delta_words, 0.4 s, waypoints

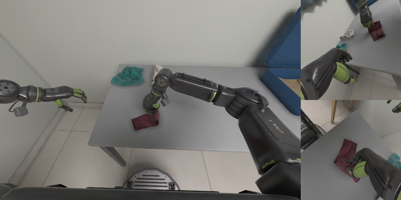R 25 505 335, 34 94 2, -94 34 -8, 3, tips 16 42 122, 21 60 125, 4 59 125, -12 56 122, -28 57 109. L -360 432 329, 16 98 12, -77 20 -61, 60, tips 15 -10 125, 21 -84 126, 4 -84 125, -12 -85 121, -28 -87 109. Base. Head 1 50. Camera 1331, 0 77 64, 100 0 0

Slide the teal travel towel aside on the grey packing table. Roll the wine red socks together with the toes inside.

R left 3 down 1 tipaway 1 ccw 1 tipright 5 close 3t501509496i500493498m500498499r500500500l500500500 L right 0 open 1t500501500i500500500m500500500r500500500l500500500 B500500500
